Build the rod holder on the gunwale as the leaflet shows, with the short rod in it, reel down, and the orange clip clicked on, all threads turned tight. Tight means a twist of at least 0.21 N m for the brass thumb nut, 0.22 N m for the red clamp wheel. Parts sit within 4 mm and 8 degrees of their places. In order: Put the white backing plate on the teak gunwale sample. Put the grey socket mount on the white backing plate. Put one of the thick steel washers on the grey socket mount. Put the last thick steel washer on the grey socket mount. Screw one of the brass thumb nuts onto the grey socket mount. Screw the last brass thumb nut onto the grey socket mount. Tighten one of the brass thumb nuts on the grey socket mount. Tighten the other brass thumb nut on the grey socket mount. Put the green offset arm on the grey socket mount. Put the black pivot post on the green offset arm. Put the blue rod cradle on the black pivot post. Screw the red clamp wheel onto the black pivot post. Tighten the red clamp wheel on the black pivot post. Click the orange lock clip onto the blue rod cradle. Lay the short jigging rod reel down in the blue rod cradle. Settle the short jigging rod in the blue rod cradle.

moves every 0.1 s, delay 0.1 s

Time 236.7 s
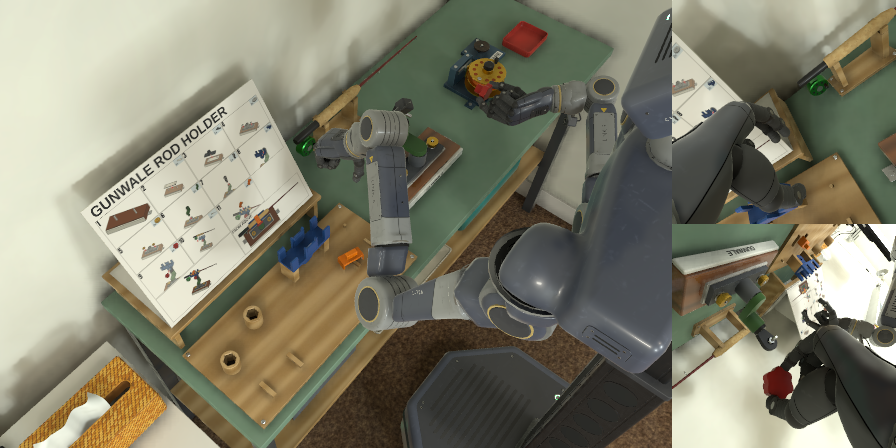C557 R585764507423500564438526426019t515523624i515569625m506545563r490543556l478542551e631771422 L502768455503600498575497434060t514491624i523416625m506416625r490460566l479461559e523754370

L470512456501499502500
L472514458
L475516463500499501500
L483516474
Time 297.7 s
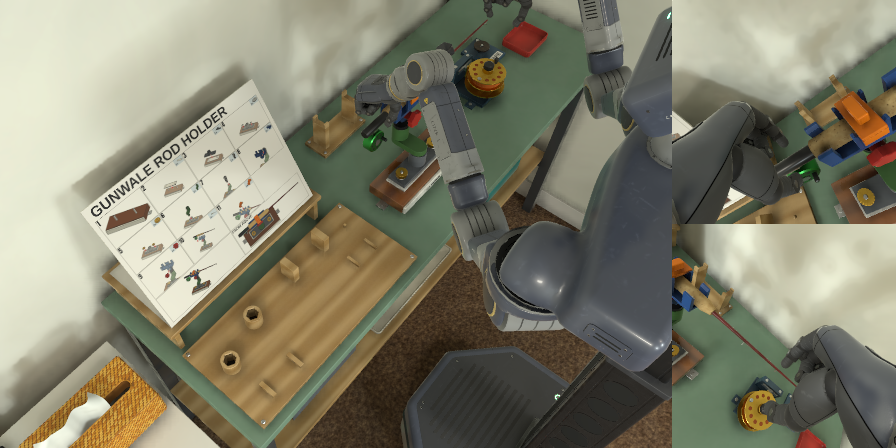C557 R591734535500600500414500550028t515517624i515577625m506543574r490540566l478539559e642742485 L522759483500600500576500435022t515479624i515428626m506456575r490460566l479461560e565747402

L500507499
L500502499
hold
hold
Lt500495500i500505500
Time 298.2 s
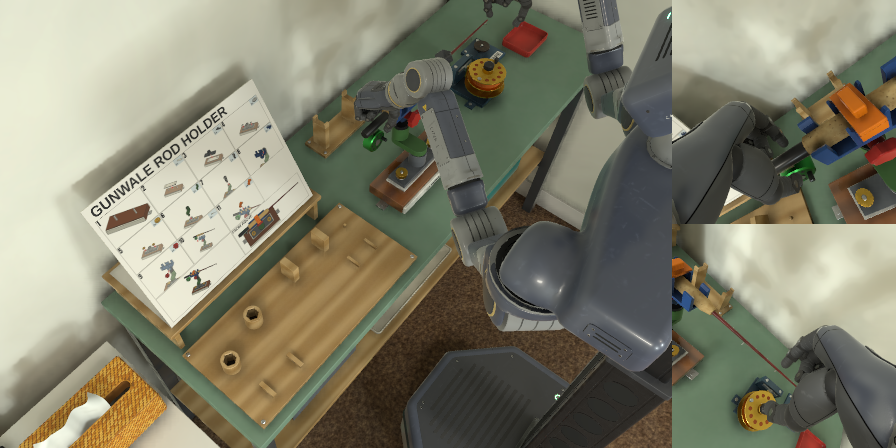C557 R591734535500600500414500550028t515517624i515577625m506543574r490540566l478539559e641742485 L522761484500600500576500435022t515479624i515428626m506456575r490460566l479461560e565748401

L500500498t500487500i500513500
Li500513500
Lt500497499i500504499r500500499
L500499499t501493498i501508497m500500498r500500498l500500498
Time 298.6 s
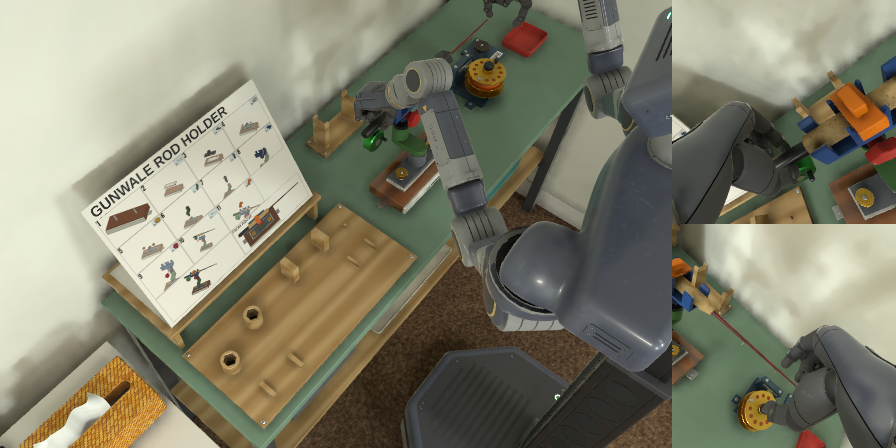C557 R591734535500600500414500550028t515517624i515577625m506543574r490540566l478539559e641742485 L522761483500600500576500435007t515469625i515438626m506456575r490460566l479461560e565748401

Lt501488496i502512495m500500497r500500497
Lt501485496i502513496r500500497l501500497
Lm500500497r500500497
Lm500500497r500500497l501499497
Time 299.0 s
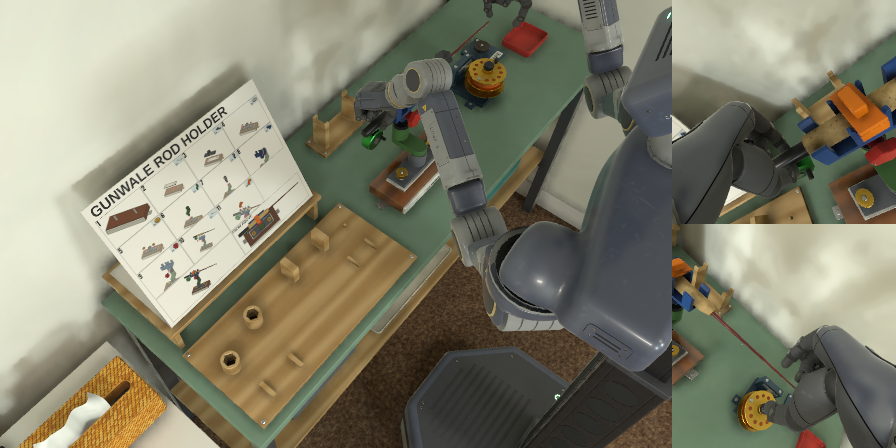C557 R591734535500600500414500550028t515517624i515577625m506543574r490540566l478539559e641742485 L522761484500600500576500435005t515468624i516440625m506456572r490460563l479461557e565748401

Lm500500497r500500497
L500499498m500500497r500500497l500500498
L499498497m500500497r500500497l500500498
L499498496
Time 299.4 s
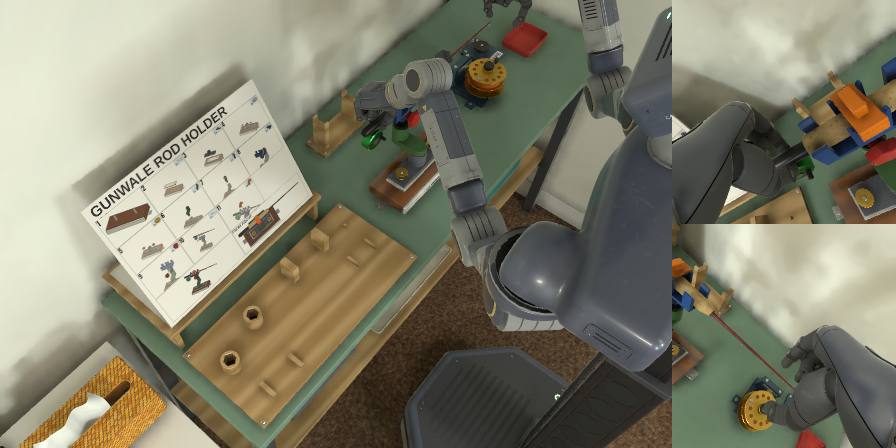C557 R591734535500600500414500550028t515517624i515577625m506543574r490540566l478539559e641742485 L522761483500600500576500435005t515468624i516440625m506456568r491460560l479460554e565748401

L499499496m500500497r499499498l500499498
hold
hold
Lm500499497r500499499l500499499
L500499499
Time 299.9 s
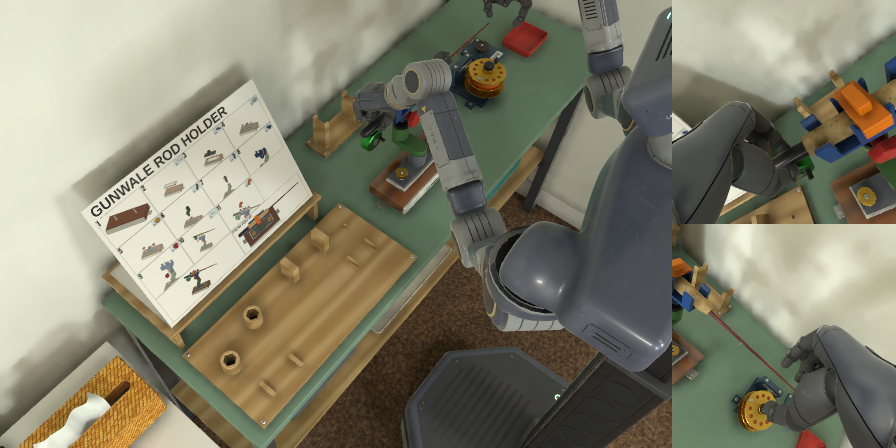C557 R591734535500600500414500550028t515517624i515577625m506543574r490540566l478539559e641742485 L522761483500600500576500436005t515468624i516440625m507456565r490459557l478459552e565748401

hold
L501499499t502487496r500499499l500500499
hold
L501499499
L501500499
hold
